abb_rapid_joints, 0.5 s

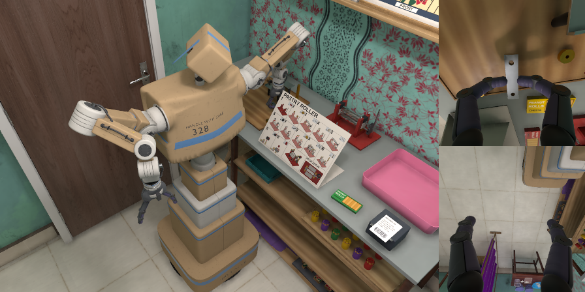R joints -14 134 16 133 -56 27 64, 273 -383 229, 0 0 -100, 0 100 0, 126, tips 0 -74 146, 0 74 147. L joints -2 117 -116 121 26 0 -22, -74 561 46, -1 1 -100, 15 99 0, 15, tips 0 17 129, 0 -15 129. Torso joints 505. Base. Camera 1074 -679 1345, -58 42 -69, 60 80 -2
T_ROB_R: MoveAbsJ [-13.7,134.0,16.2,133.2,-56.1,27.1,63.9], vmax, fine, tool0;
T_ROB_R: g_MoveTo 126.1;
T_ROB_R: Set_thumb [0.0,-74.4,146.1];
T_ROB_R: Set_index [0.0,73.6,146.7];
T_ROB_L: MoveAbsJ [-1.7,117.4,-116.1,120.7,25.6,-0.4,-21.9], vmax, fine, tool0;
T_ROB_L: g_MoveTo 14.8;
T_ROB_L: Set_thumb [0.0,16.6,128.7];
T_ROB_L: Set_index [0.0,-14.8,129.0];
Set_torso [505.4];
Set_base [0.0,0.0,0.0];

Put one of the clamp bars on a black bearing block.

T_ROB_R: MoveAbsJ [-13.7,134.0,16.1,133.1,-56.1,27.1,63.8], vmax, fine, tool0;
T_ROB_L: MoveAbsJ [-4.5,129.7,-101.5,112.7,14.7,17.8,12.8], vmax, fine, tool0;
T_ROB_L: g_MoveTo 0.3;
T_ROB_L: Set_thumb [0.0,7.6,124.7];
T_ROB_L: Set_index [0.0,-1.8,122.2];
